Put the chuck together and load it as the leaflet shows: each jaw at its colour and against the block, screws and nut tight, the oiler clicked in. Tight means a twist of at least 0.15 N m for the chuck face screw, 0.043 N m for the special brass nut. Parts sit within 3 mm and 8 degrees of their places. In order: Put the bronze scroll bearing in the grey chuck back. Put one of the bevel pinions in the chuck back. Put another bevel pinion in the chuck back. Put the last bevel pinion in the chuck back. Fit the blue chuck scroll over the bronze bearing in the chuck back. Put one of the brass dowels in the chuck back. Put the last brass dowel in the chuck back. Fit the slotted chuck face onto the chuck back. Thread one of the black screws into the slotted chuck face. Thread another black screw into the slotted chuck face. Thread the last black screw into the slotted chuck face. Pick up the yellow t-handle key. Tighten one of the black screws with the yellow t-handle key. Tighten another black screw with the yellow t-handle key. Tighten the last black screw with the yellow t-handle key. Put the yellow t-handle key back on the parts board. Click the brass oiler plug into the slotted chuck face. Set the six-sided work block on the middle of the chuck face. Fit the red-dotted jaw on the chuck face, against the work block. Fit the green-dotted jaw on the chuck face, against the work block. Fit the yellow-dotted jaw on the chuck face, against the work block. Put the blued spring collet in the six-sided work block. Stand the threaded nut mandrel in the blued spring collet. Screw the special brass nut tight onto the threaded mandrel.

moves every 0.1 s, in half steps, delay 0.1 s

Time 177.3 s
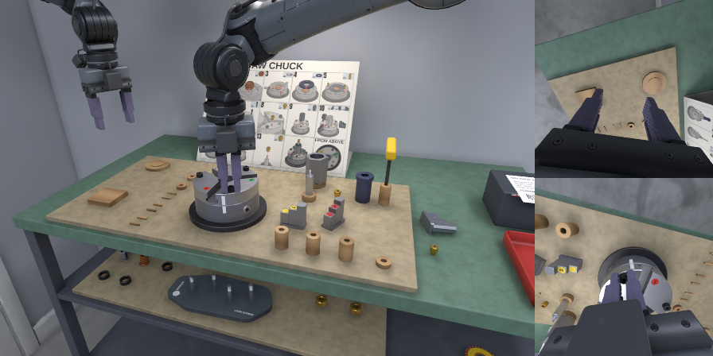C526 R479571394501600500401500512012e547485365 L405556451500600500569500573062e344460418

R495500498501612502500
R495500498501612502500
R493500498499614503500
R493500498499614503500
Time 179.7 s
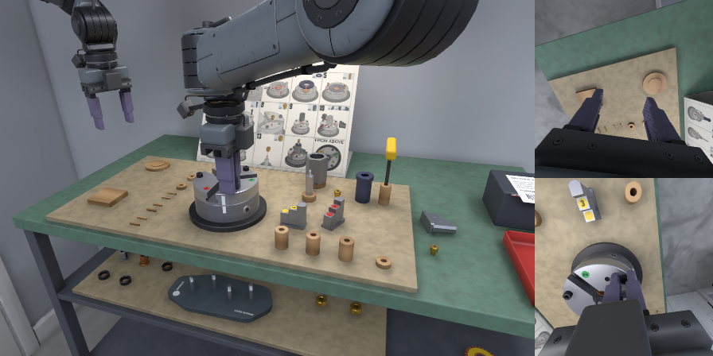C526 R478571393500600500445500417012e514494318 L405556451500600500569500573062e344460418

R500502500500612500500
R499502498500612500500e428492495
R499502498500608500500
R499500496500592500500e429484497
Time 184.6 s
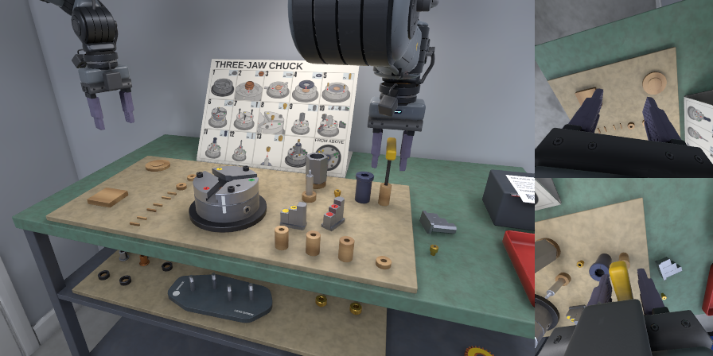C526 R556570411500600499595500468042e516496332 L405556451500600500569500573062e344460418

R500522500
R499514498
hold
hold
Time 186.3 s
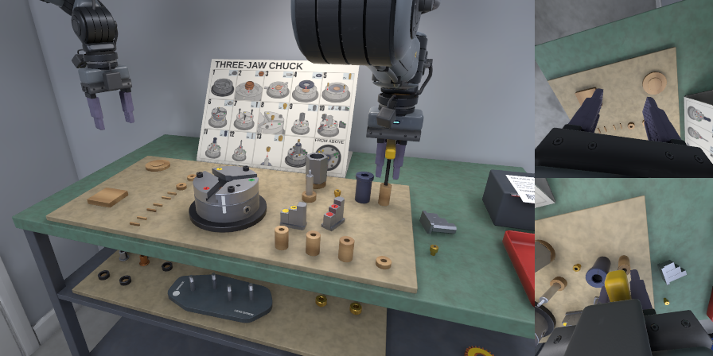C526 R556571411500600500595500468022e515496332 L405556451500600500569500573062e344460418

R500448500
R496448501500496500500
R489450504500486500500
R465458508500456500500
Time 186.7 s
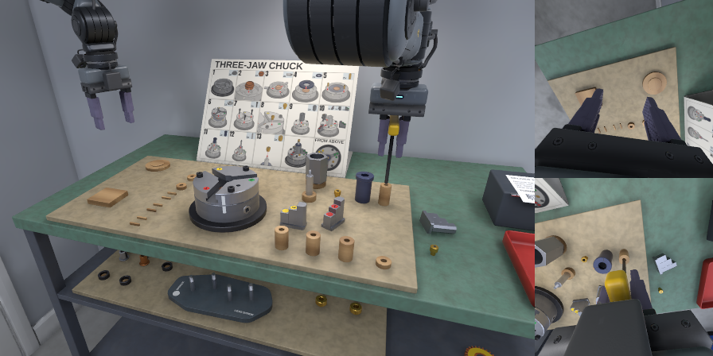C526 R555559411500600500596500471022e514496330 L405556451500600500569500573062e344460418

R442466510500426500500
R427474511500406500500
R421480511500396500500
R419488509498390501500
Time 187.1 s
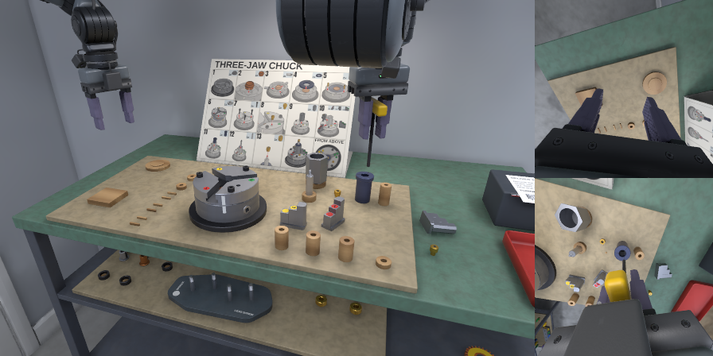C526 R542552413501600500596499530022e512496328 L405556451500600500569500573062e344460418

R420494507498390501500
R420496507501392502500
R420496507501392502500
R420496507501390502500
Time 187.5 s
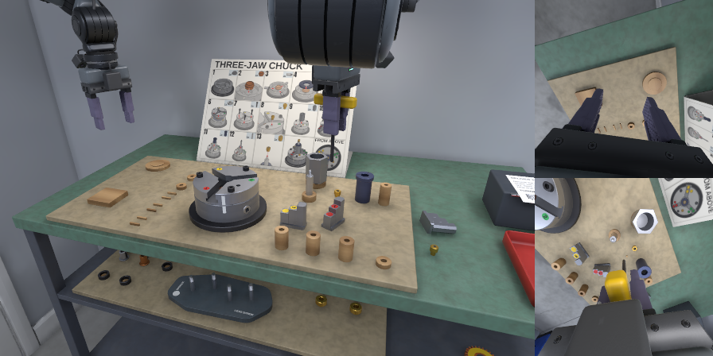C526 R526551414501600500550500586022e510496327 L405556451500600500569500573062e344460418

R422496506498390501500
R421498504498392501500
R421498504501392502500
R419496505501390502500
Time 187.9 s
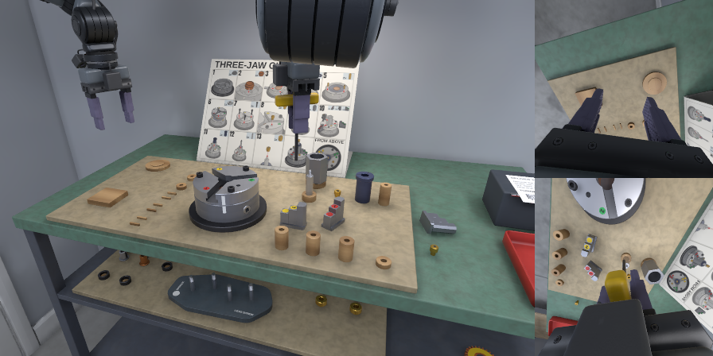C526 R506550416500600500459500591022e507496332 L405556451500600500569500573062e344460418

R420498507500390500500
R422502508500392500500
R424508506498396501500e494498532
R436512504498412501500e507500525
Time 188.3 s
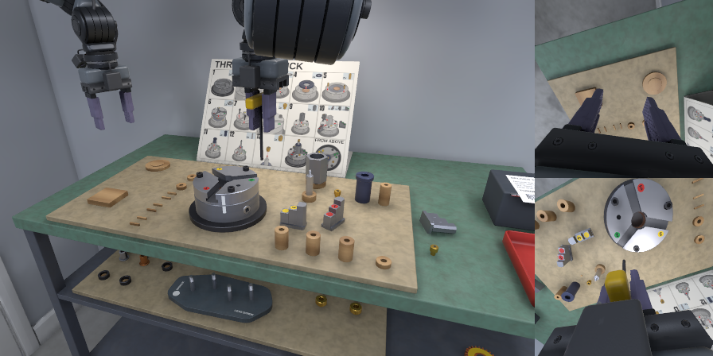C526 R489550417500600500405500530022e504495338 L405556451500600500569500573062e344460418

R453512504501434502500e513502519
R475508502501464502500e508502510
hold
hold
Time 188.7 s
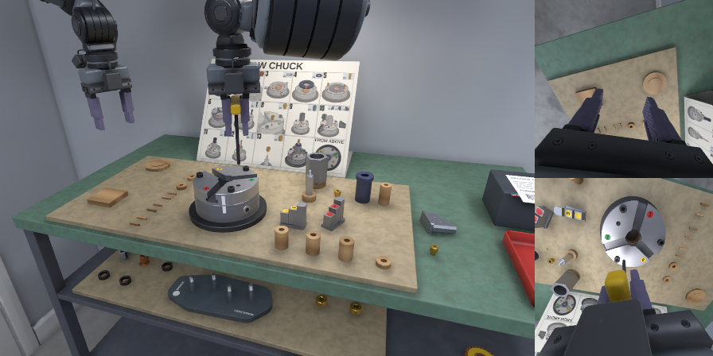C526 R480552418500600500401500489022e506495341 L405556451500600500569500573062e344460418

hold
R508500499500500500505
R514500497501500497500
R518502498
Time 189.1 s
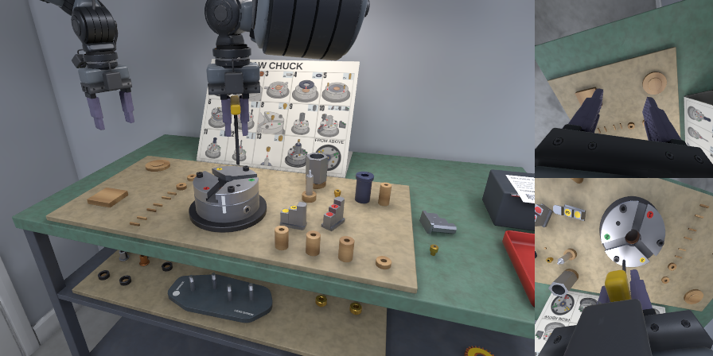C526 R480552418500600500401500489022e506495341 L404556451500600500569500573062e344460418

R516502498502500499500
hold
hold
R500504500
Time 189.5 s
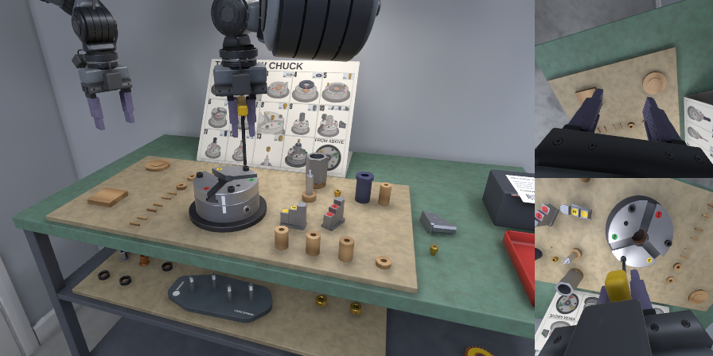C526 R484553417501600501401501489022e508496340 L405556451500600500569500573062e344460418

R502510499500504500500
R502508499500518500500
R500504500500538500500
R499502498500564500500
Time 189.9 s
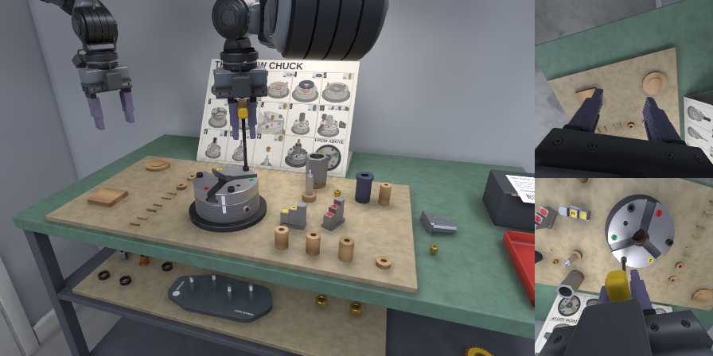C526 R484554417501600501400501499022e511496340 L405556451500600500569500573062e344460418

R501504497500584500500
R501504497500592500500
R501502497500592500500
R501500497498592501500
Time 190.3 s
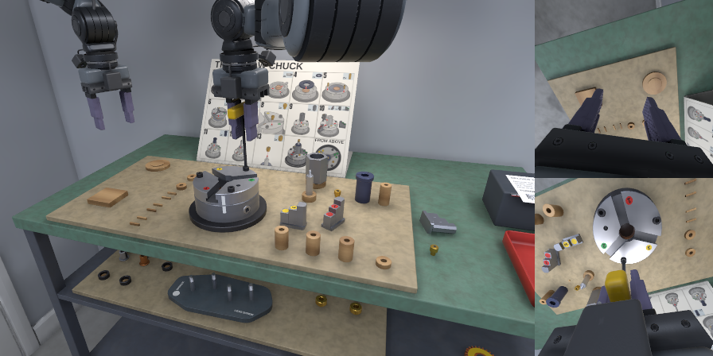C526 R484554417502600501419501558022e514496336 L405556451500600500569500573062e344460418

R501502497498594501500
R499502498500594500500
R499502498500590500500
R499502498498580501500
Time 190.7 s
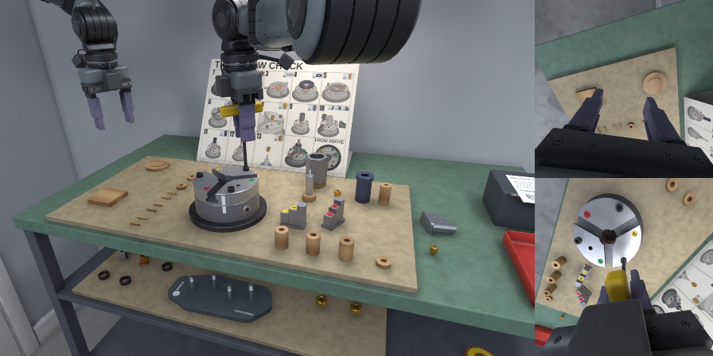C526 R484555417502600500477501597022e515496334 L405556451500600500569500573062e344460418

R499502498498564501500
R499502498500534500500
R499502498500510500500
hold
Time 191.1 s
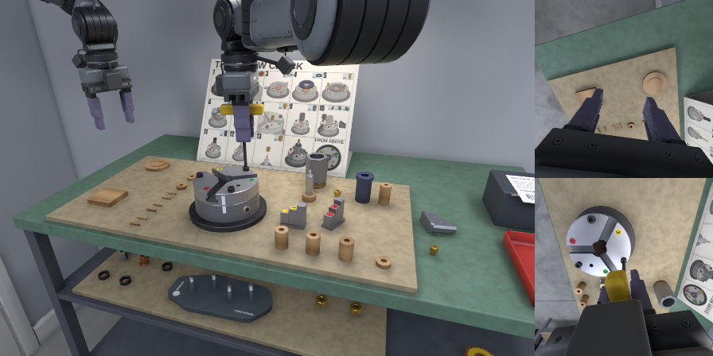C526 R484555417501600499515501599022e516496334 L405556451500600500569500573062e344460418

hold
R499502498500520500500
R499500498500542500500
R499500498498550501500
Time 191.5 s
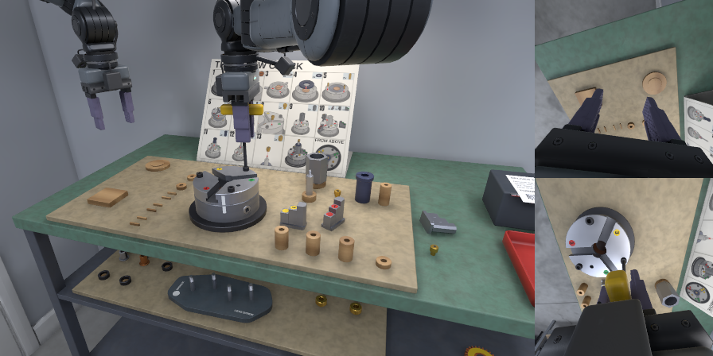C526 R484555416501600499526500597022e516496333 L405556451500600500569500573062e344460418

R499500498498548501500
R499500498500530500500
hold
hold
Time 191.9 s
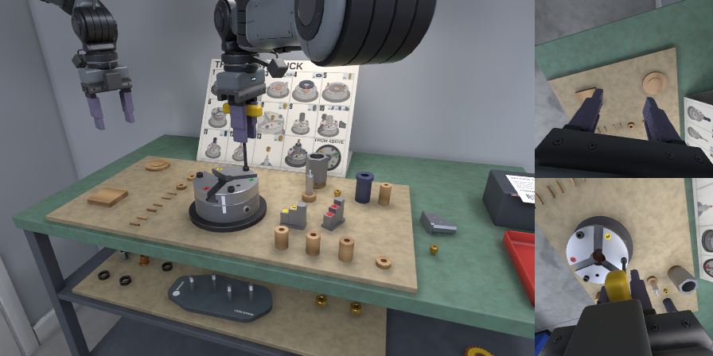C526 R484555416501600499550501586022e517496333 L405556451500600500569500573062e344460418

R498500501498524501500
R498500501498544501500
R497500499500552500500
R497500499500550500500
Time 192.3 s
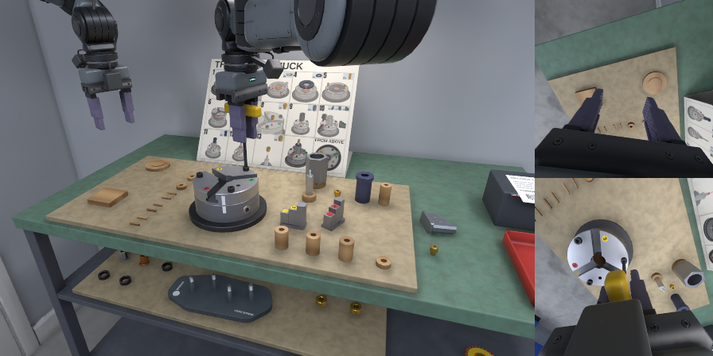C526 R484555416500600499567501574023e517496333 L405556451500600500569500573062e344460418

R500500500498532501505
hold
R500500500500506500500
hold
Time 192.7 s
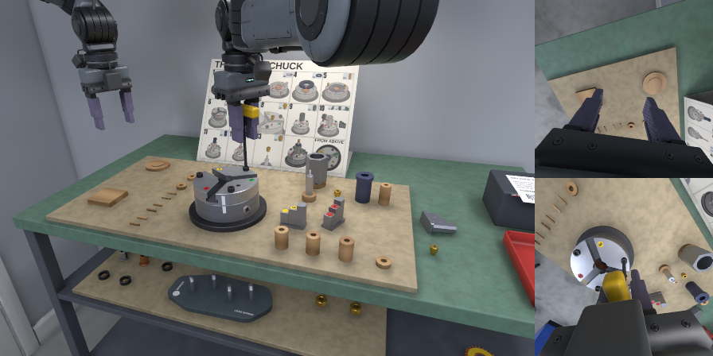C526 R484555416500600499578501562023e517496332 L405556451500600500569500573062e344460418

R500500500498504501505
hold
hold
R500500500499486498500
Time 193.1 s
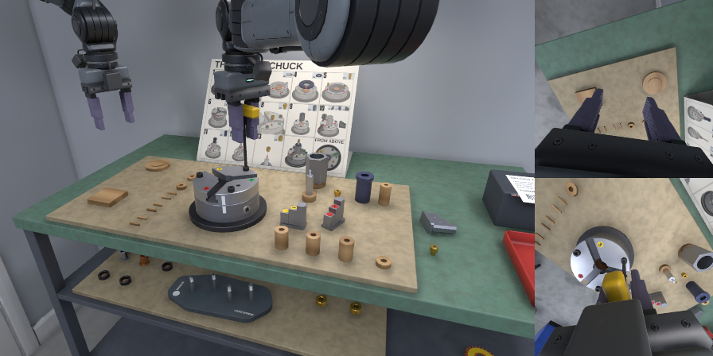C526 R484555416499600499579501562024e517496332 L405556451500600500569500573062e344460418

R500500500499472498500
R500500500500480500500
hold
hold
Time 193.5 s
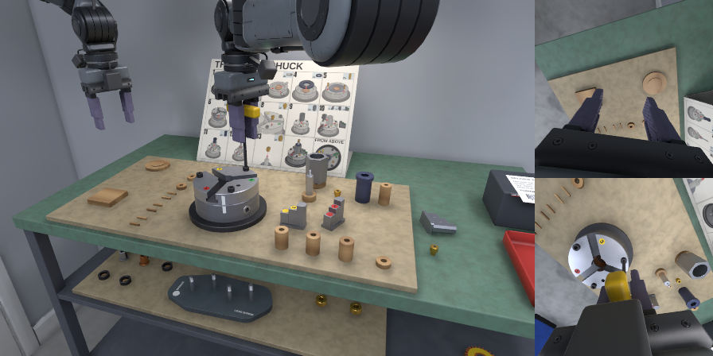C526 R484555416500600499570501572023e517496333 L405556451500600500569500573062e344460418

R498496501498500501490
R498494501
R500494500
hold
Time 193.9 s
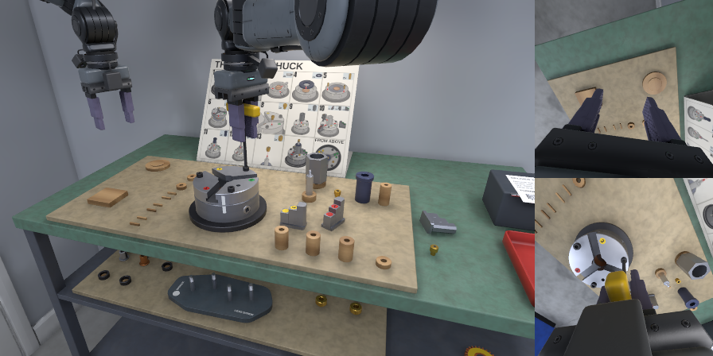C526 R484554416501600498570501572022e517496333 L405556451500600500569500573062e344460418

hold
hold
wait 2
R499482498502490499500
R498468494502476499500
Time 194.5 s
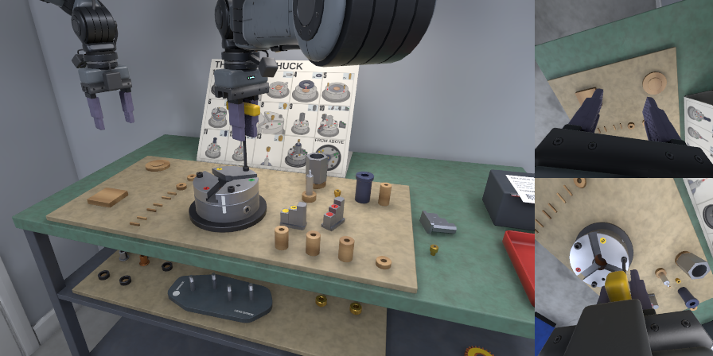C526 R484554416500600498570501572022e516496333 L405556451500600500569500573062e344460418

R497478486500450500500
R497494480498424501500
R497502473498408501500
R497504473500402500500
